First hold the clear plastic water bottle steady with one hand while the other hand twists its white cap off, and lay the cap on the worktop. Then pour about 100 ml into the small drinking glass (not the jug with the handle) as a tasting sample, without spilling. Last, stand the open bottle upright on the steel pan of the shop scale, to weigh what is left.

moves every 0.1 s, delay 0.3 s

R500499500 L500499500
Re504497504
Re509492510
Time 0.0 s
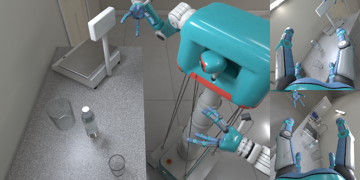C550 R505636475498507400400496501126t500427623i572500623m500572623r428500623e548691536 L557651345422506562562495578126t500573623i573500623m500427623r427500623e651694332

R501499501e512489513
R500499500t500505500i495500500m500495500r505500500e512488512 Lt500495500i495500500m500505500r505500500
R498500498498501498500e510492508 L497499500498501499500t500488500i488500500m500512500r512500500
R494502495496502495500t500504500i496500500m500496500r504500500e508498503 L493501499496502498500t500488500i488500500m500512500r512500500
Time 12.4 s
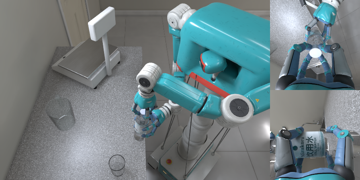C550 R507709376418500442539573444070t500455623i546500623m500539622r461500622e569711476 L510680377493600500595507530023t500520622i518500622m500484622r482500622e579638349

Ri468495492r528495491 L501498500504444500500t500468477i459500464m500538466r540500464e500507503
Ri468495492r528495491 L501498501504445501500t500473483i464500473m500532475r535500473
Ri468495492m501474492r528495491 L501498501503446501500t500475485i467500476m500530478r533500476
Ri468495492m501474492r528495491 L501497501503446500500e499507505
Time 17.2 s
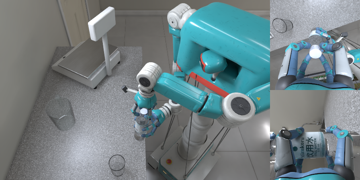C550 R507710376418500443538573444070t500456622i545500623m500539623r461500623e569711476 L510679377493600500468498595032t500525622i524500622m500479622r476500622e579636348

Ri469492492m501477494r528492491 L500498501497554500500m500499500e500500500
Ri469492492m501477494r528492491 L501498500497554500500
Ri469492492m501477494r528492491 L501499501496554500500
Ri469492492m501477494r528492491 L501499501496554500500t500501500i502500500m500495501r498500500
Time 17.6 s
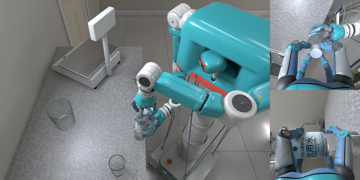C550 R508710376418499443538573444070t500456622i545500623m500539623r461500623e569711476 L510679377493600500547503588031t500525622i524500622m500480621r476500622e579633347

Ri469492492m501477494r528492491 L501499501497548499500
Ri469492492m501477494r528492491 L501498501498537499500t500501501i502500501m500496501
Ri469492491m501477494r528492491 L501498501498524500500t500501501m500497501r498500501
Ri469492491m501477494r528492491 Lt500501501i501500501
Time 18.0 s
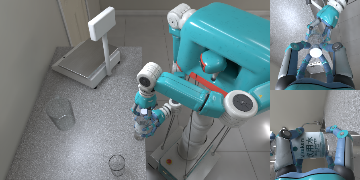C550 R508709376418499443538573444070t500456622i545500623m500539623r461500623e569711476 L510679377493600500596507527034t500525622i525500622m500477622r476500622e580632347

Ri469492491m501477494r528492491 L501499500500502500500t500501500m500498500
Ri469492492m501477494r528492491
Ri469492492r528492491 Lm500499500
Ri469492492r528492491 Lt500495500i494500500m500504500r505500500
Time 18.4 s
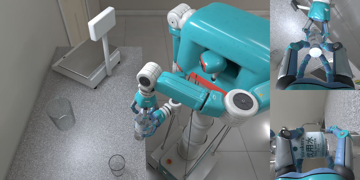C550 R508710376418499443538573444070t500456622i545500623m500539623r461500623e569711476 L510679377493600500600507498039t500527623i527500623m500474623r473500623e580631347

Ri469492491r528492491
Ri469492491r528492491 Lt500495500i494500500m500504500r506500500
Ri469492492r528492491 Li494500500m500504500r506500500
Ri469492492r528492491 L500498501t500501500i499500500m500504501r506500500
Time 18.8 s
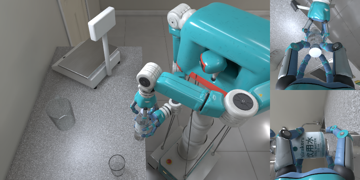C550 R508710376418499443538573444070t500456622i545500623m500539623r461500623e569711476 L510679377493600500600507498036t500524623i524500624m500475623r475500623e580632347

Ri469492492r528492491 Lt500501500m500504500r506500500
Ri469492492r528492491 Lm500505500r501500499
Ri469492492r528492491 Li499500499m500506500r500500499
Ri469492492r528492491
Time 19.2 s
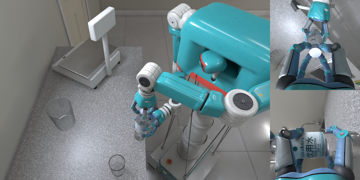C550 R507710376418500443538573444070t500456622i545500623m500539623r461500623e569711476 L510679377493600500600507498031t500523623i522500624m500479623r480500624e579631347

Ri469492492m501478494r528492491 Lt500491497i486500495m500511495r514500495
Ri469492491r528491491 Lt500477488i468500481m500528480r533500480
Ri469491491r528491491 Lt500466477i457500463m500540462r543500462
Ri469491492r528491491 L501499501500494500500t500464473i456500458m500541458r544500456
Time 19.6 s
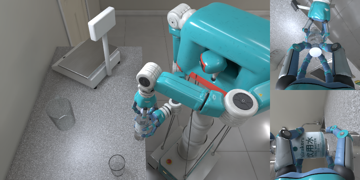C550 R508710376418499443538573444070t500456622i545500623m500539623r461500623e569711476 L510679377493600500600507498028t500524624i522500624m500483624r480500623e579631347

Ri469491492r528491491 L501498501501483500500m500540460
Ri469491491r528491491 L501498501502470501500i457500460m500539461r543500457
Ri469491491r528491491 L501498501503457501500t500465474e501506499
Ri469491491r528491491 L501498501503449501500
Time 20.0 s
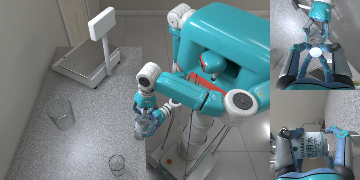C550 R508709376418499443538573444070t500456622i545500623m500539623r461500623e569711476 L510679377494600500600506505023t500522623i519500622m500486622r484500623e579631347

Ri469491491r528491491 L501498501503446501500
Ri469491491r528491491 L501497502503446501500
Ri469491491r528491491 L501497502504446501500
Ri469491491r528491491 L500498502504446501500
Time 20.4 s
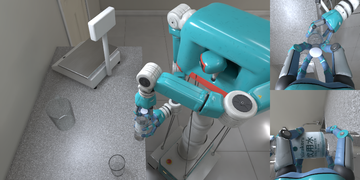C550 R507709376418499443538573444070t500456622i545500623m500539623r461500623e569711476 L510679377493600500575505566023t500522623i519500622m500486622r483500623e579633347

Ri469491491r528491491 L500498501503446501500e500507502
Ri469491492r528491491 L500498502503446501500
Ri469491492r528491491 L500497502503446501500
Ri469491492r528491491 L500497501503446501500
